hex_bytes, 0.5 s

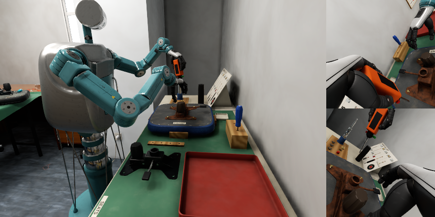R 81 276 1038, 22 94 25, 62 -33 71, 76, tips 15 1 124, 24 92 126, 6 92 125. L 95 160 1300, 13 99 -11, -73 17 66, 36, tips 15 -22 124, 21 -72 126, 4 -73 125. Base. Camera 492, -2 32 95, 100 5 0

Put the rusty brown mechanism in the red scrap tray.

8958F489D80D9743F3344800800800800800800800800800813A2072E8C07F0721C7A800800800800800800800800800800800800
